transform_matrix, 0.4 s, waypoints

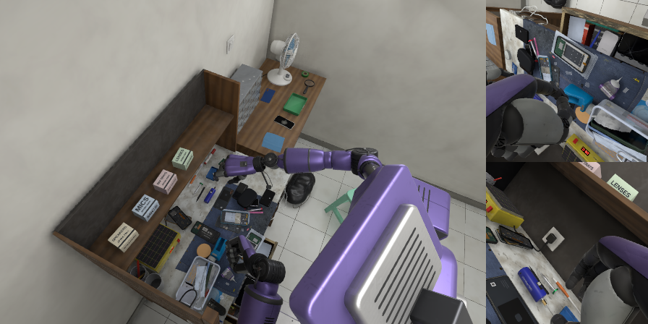R 740 -564 89, 43 12 -89, 78 45 44, 37, tips 26 38 208, 26 126 210, 11 77 130, -17 70 116, -37 69 104. L 507 -103 214, 72 40 -57, -6 85 52, 0, tips 58 -137 165, 50 -193 212, 9 -70 112, -17 -66 103, -39 -66 95. Camera 341 194 1552, 20 -53 -83, -90 -43 6
right matrix: -0.459 0.776 0.432 0.740 0.883 0.453 0.124 -0.564 -0.100 0.439 -0.893 0.089; gripper: 0.037; thumb: 0.026 0.038 0.208; index: 0.026 0.126 0.210; middle: 0.011 0.077 0.130; ring: -0.017 0.070 0.116; little: -0.037 0.069 0.104
left matrix: -0.694 -0.064 0.717 0.507 0.334 0.854 0.399 -0.103 -0.638 0.516 -0.571 0.214; gripper: 0.000; thumb: 0.058 -0.137 0.165; index: 0.050 -0.193 0.212; middle: 0.009 -0.070 0.112; ring: -0.017 -0.066 0.103; little: -0.039 -0.066 0.095

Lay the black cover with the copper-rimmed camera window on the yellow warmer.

right matrix: -0.285 0.940 0.185 0.704 0.897 0.194 0.397 -0.519 0.338 0.280 -0.899 0.091; thumb: 0.026 0.038 0.209; index: 0.026 0.125 0.211; little: -0.037 0.069 0.103
left matrix: -0.693 -0.063 0.718 0.507 0.334 0.855 0.397 -0.104 -0.638 0.515 -0.572 0.214; thumb: 0.058 -0.137 0.166; index: 0.050 -0.192 0.212; middle: 0.009 -0.070 0.111; little: -0.038 -0.065 0.096
